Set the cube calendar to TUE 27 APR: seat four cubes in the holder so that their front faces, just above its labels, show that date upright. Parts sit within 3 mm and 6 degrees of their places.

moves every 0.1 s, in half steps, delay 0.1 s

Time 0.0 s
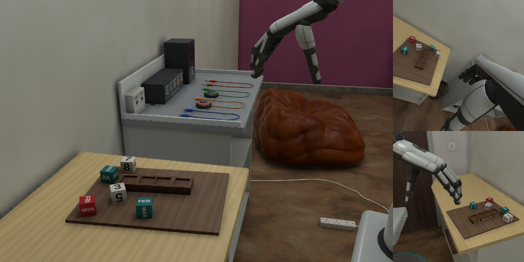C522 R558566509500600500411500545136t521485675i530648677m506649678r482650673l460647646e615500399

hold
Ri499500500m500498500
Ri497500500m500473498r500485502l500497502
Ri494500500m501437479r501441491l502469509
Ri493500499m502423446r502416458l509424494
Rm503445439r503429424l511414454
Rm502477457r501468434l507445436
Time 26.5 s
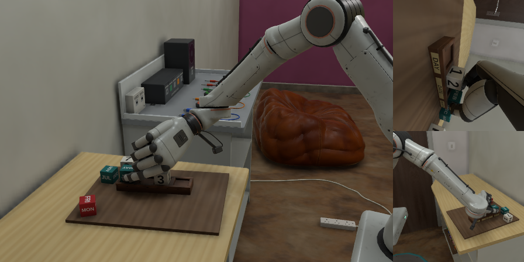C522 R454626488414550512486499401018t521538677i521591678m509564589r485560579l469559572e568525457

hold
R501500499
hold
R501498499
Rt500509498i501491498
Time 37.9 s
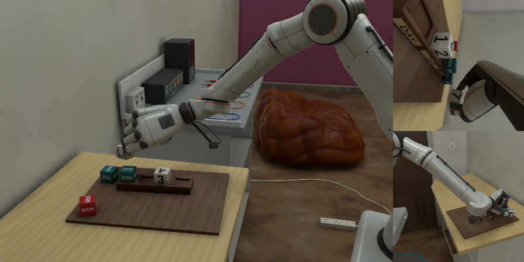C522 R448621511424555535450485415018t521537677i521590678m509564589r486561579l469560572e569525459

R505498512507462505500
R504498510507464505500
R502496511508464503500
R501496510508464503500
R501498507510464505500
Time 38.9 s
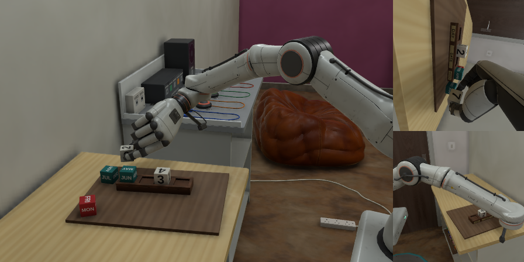C522 R450624512414550491510500401018t521537677i521590678m509564589r486561579l469560572e560552476

R501538499
R501526499
R501512499
R501504499
hold
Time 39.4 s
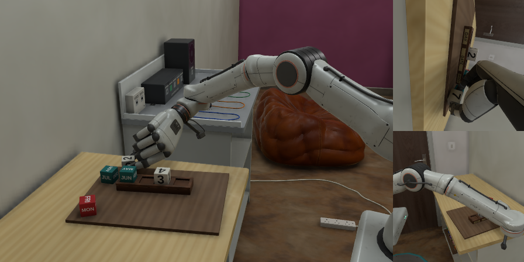C522 R450631512414550490512500401018t521537677i521590678m509564589r486561579l469560572e559556477

hold
R501500499t500507499i501494499
Rt500501500i500499500
R501500499t500499500i500501500
Rt500498500i500501500
Rt500498500i500502500
R501496499t500498500i500502500
R501484499t501493500i500509500m500500503r500499502l500499502
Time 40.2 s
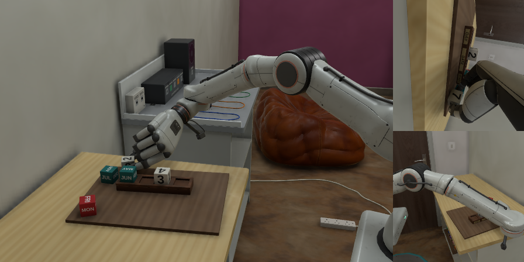C522 R450631512414550490511500401022t521535677i521593678m509564589r486561579l469560572e559556477

R501470499t501489500i500513500m500498510r500497509l501497507
R501454499500502497500t501493500m499498512r500499507l501498505
R500448497499504496500t500497500i500506500m499498511r500499504l501498508
R497452497495510491500m500500507r500500503
R497464497492516485500m500500503l501499506
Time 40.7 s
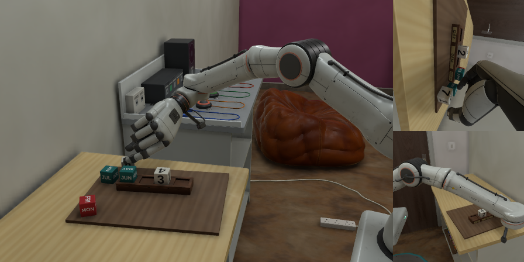C522 R450622512415552492509499400037t521526677i521607678m509561602r486559587l469556580e561551475

R497478497491522481500m500501502r500500503l501500503
R497488497490526480500r500500503
R496494496488528478500r500500503l500500501
R496494496488530478500m500500501
R496494496491530478500r500499502
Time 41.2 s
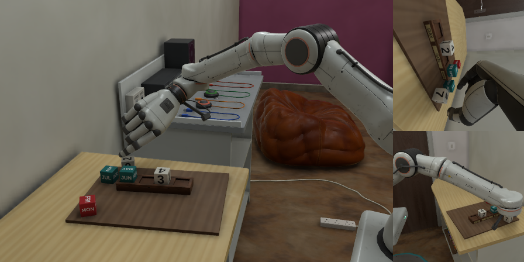C522 R449619512426567504485490402037t521526677i521607678m509562605r486558592l470556584e562542471

R496492496491530478500
R496492496492530480500
R497494497491532481500
R496494496491532481500
R494494497492534483500
